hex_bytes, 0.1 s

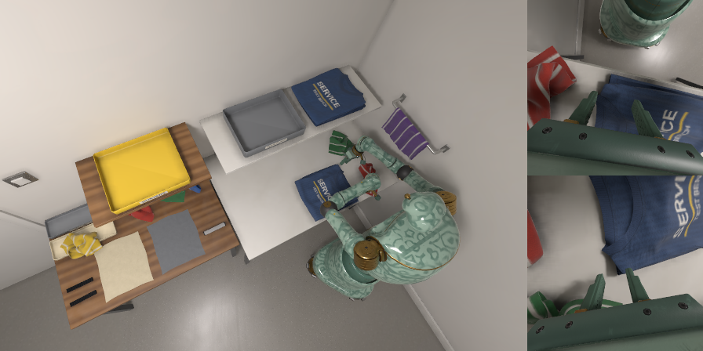R 630 1533 767, -29 95 -14, -84 -32 -44, 38. L 686 1533 551, -1 100 -1, -89 -1 -46, 61. Base. Camera 2344, 7 92 39, 100 -7 0

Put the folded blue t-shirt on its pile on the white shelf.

81886685A8887FB7FF8618067E983C7DB8007FE65A800800800
